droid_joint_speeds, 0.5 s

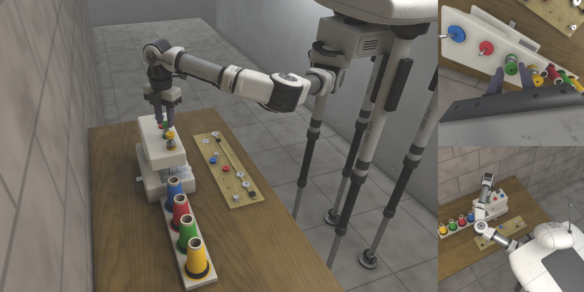R joints -40 101 81 81 80 100 97, 815 -17 241, 0 0 -100, -65 76 0, 33. Torso joints 580. Base. Camera 949 869 775, -27 -77 -58, -94 33 0

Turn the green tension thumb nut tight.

[-0.02, 0.09, 0.10, 0.01, -0.11, -0.10, -2.04, 0.70, 0.000, 0.000, 0.000, 0.000]
